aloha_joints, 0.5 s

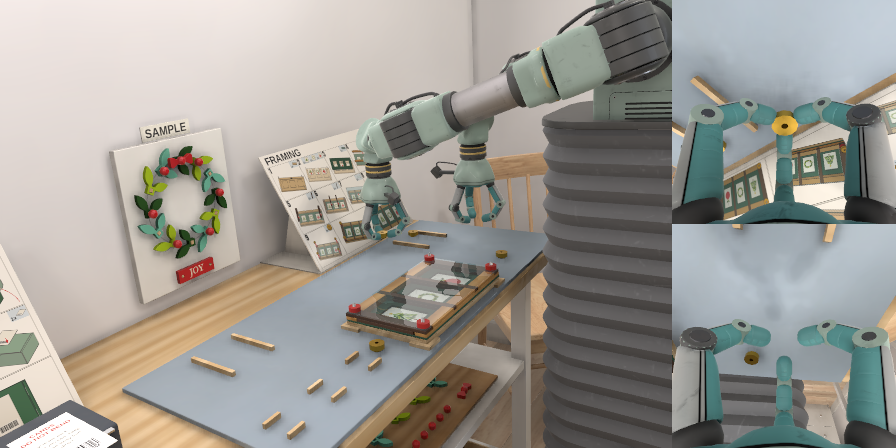R joints 78 23 -104 111 -134 92 -2, 408 -61 72, 0 0 -100, -40 -91 0, 32, tips 0 -24 132, 21 12 132, -20 12 132. L joints 70 9 -84 58 -139 98 102, 590 57 47, 0 1 -100, 14 99 1, 21, tips 0 20 132, 15 -9 132, -16 -9 132. Torso joints 433. Base. Camera -157 1192 492, 59 -76 -28, -80 -59 -9
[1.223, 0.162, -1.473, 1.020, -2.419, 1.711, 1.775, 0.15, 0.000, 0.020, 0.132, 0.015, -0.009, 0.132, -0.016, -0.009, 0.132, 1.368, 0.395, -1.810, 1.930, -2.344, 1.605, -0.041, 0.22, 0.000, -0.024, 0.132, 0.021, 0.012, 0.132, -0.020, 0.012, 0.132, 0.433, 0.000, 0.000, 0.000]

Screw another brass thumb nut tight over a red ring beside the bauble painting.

[1.139, 0.596, -1.376, 1.525, -2.497, 1.811, 2.284, 0.04, 0.000, 0.018, 0.131, 0.011, -0.007, 0.129, -0.012, -0.007, 0.129, 1.368, 0.395, -1.810, 1.930, -2.345, 1.604, -0.041, 0.22, 0.000, -0.024, 0.132, 0.021, 0.012, 0.132, -0.021, 0.012, 0.132, 0.433, 0.000, 0.000, 0.000]
